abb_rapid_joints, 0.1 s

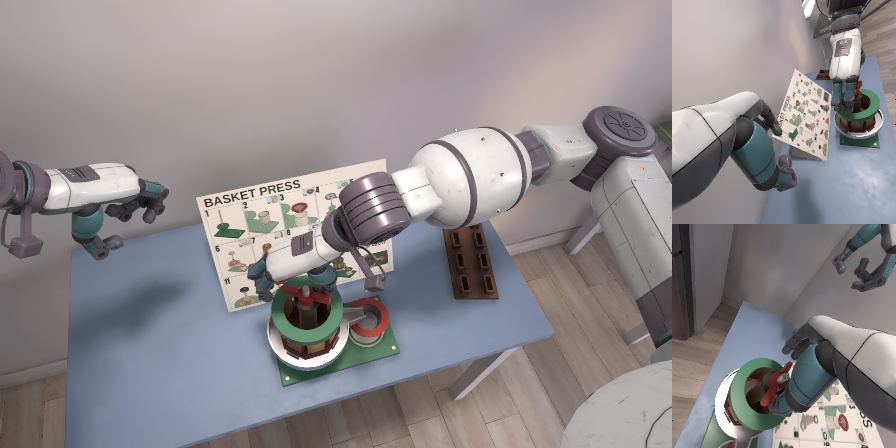R joints 114 33 -83 121 73 -62 29, 578 110 287, 1 1 -100, 46 89 1, 84, tips 19 6 153, 30 110 155, 5 110 155. L joints 128 63 -86 92 119 -73 -37, 728 314 419, -1 -2 -100, -39 92 -1, 23, tips 24 -28 133, 25 -88 135, 8 -54 93. Torso joints 441. Base. Camera 248 231 1018, 48 -28 -83, -48 -88 3
T_ROB_R: MoveAbsJ [113.5,32.8,-83.0,121.2,72.5,-62.3,28.8], vmax, fine, tool0;
T_ROB_R: g_MoveTo 83.7;
T_ROB_R: Set_thumb [18.5,5.9,152.9];
T_ROB_R: Set_index [29.8,110.1,154.8];
T_ROB_R: Set_middle [5.4,109.9,154.6];
T_ROB_L: MoveAbsJ [127.7,62.7,-85.8,92.4,118.8,-73.5,-37.1], vmax, fine, tool0;
T_ROB_L: g_MoveTo 23.3;
T_ROB_L: Set_thumb [24.0,-27.6,132.9];
T_ROB_L: Set_index [25.2,-88.4,135.2];
T_ROB_L: Set_middle [8.5,-54.3,92.8];
Set_torso [441.2];
Set_base [0.0,0.0,0.0];

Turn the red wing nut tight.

T_ROB_R: MoveAbsJ [113.5,30.4,-83.1,122.1,71.0,-63.7,32.3], vmax, fine, tool0;
T_ROB_R: g_MoveTo 86.2;
T_ROB_R: Set_thumb [20.6,4.0,153.1];
T_ROB_R: Set_index [29.8,110.2,154.8];
T_ROB_R: Set_middle [5.4,109.5,154.7];
T_ROB_L: g_MoveTo 23.5;
T_ROB_L: Set_thumb [24.1,-27.7,132.9];
T_ROB_L: Set_middle [8.5,-54.3,93.0];
Set_base [-0.1,0.0,0.0];
